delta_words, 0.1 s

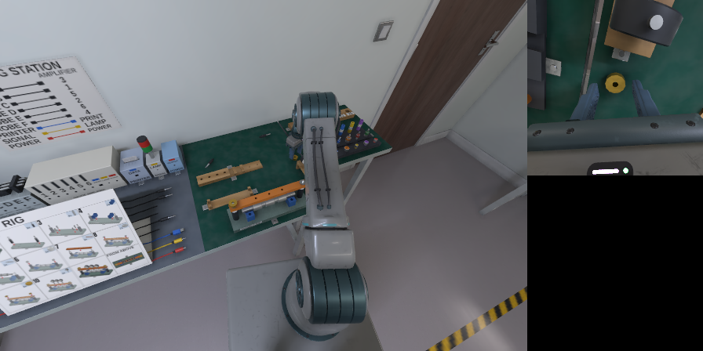R 156 734 718, 0 100 0, -74 0 -68, 46. Base. Head -9 52. Camera 772, 0 78 62, 100 0 0

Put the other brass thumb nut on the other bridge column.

R down 14 ccw 2 B500500500 E501500
